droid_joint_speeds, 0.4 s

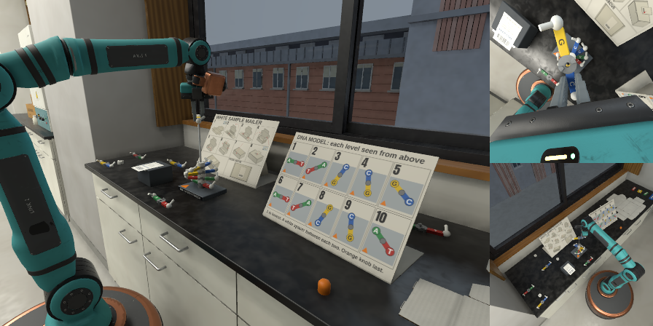R joints -2 -13 97 9 90 121, 536 50 1105, 8 16 -98, 88 -48 0, 15. Base. Camera 57 -864 1231, 58 76 -28, 80 -60 -1

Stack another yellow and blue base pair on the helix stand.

[-0.01, -0.01, 0.09, -0.01, -0.08, 0.01, 0.92, 0.000, 0.000, 0.000]
